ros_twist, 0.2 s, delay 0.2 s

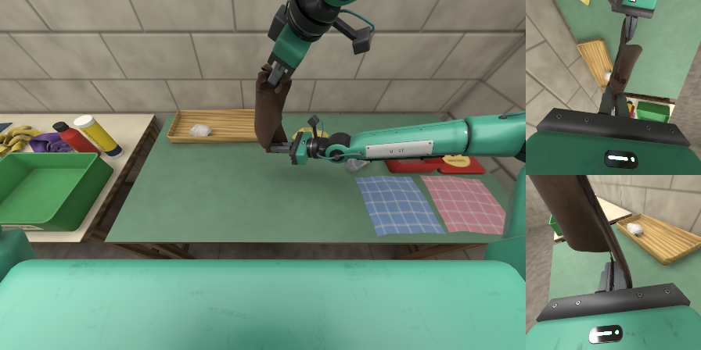R 566 -43 213, 34 88 -35, 93 -35 2, 4. L 527 -28 476, 44 30 -84, -85 43 -30, 7. Base. Head 0 54. Camera 128 -2 662, 58 0 -81, 0 -100 0

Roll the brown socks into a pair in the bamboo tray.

right_twist: {linear: {x: -0.001, y: -0.004, z: -0.003}, angular: {x: 0.37, y: 0.91, z: -0.37}}
right_gripper: {position: 0.000}
left_twist: {linear: {x: -0.003, y: -0.004, z: -0.026}, angular: {x: 0.00, y: 0.00, z: 0.00}}
left_gripper: {position: 0.005}
cmd_vel: {linear: {x: 0.000, y: 0.000}, angular: {z: 0.00}}
head: {pan: 0.00, tilt: 0.00}
